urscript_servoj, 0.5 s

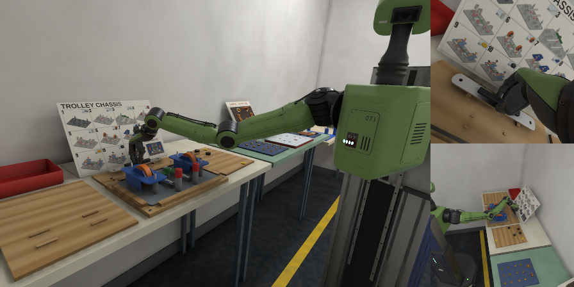R joints 53 40 46 -76 40, 592 -621 37, 0 -1 -100, 38 -92 1, 15, tips 15 32 125, 24 60 126, 6 64 126, -10 40 66. Torso joints 627. Base. Camera 752 358 383, -46 -85 -26, -89 46 6
servoj([0.9190, 0.7003, 0.8071, -1.3207, 0.6989])
rq_move(216)
set_thumb([0.015, 0.032, 0.125])
set_index([0.024, 0.060, 0.126])
set_middle([0.006, 0.064, 0.126])
set_ring([-0.010, 0.040, 0.066])
set_torso([0.627])
set_base([0.000, 0.000, 0.0000])

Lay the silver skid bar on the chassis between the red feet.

servoj([0.9688, 0.7183, 0.8704, -1.4151, 0.6615])
rq_move(255)
set_thumb([0.016, 0.043, 0.122])
set_index([0.023, 0.053, 0.124])
set_middle([0.006, 0.056, 0.123])
set_ring([-0.010, 0.040, 0.062])
